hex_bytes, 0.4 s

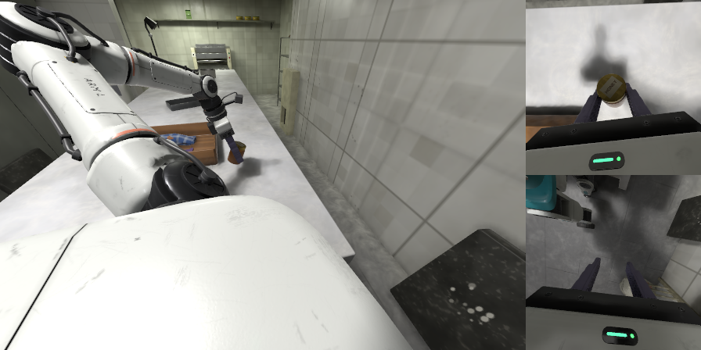R 323 312 -271, 0 100 0, 95 0 31, 61. L -98 359 584, 28 95 11, 35 0 -94, 52. Base. Head 72 38. Camera 442, 0 62 79, 100 0 0

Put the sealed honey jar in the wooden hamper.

8008008008008008008627FD7BB7D4856A3B760AB1800800800800800
